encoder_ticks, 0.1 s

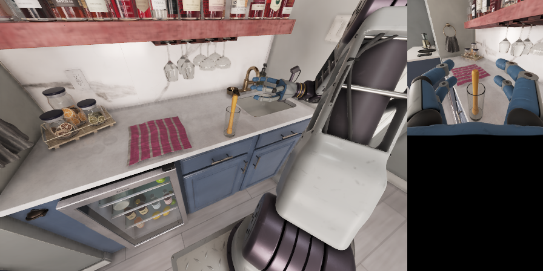R joints 57 38 99 70 109 -51, 709 -270 270, 50 87 1, 87 -50 2, 76, tips 19 -46 147, 18 46 147, -18 46 147, -18 -46 146. Torso joints 435. Camera 278 157 499, 69 -29 -66, -39 -92 0
2699,2477,3169,2843,3289,1470,76,19,-46,147,18,46,147,-18,46,147,-18,-46,146,435

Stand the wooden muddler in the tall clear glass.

2703,2474,3164,2843,3296,1478,76,19,-46,147,18,46,147,-18,46,147,-18,-47,147,435
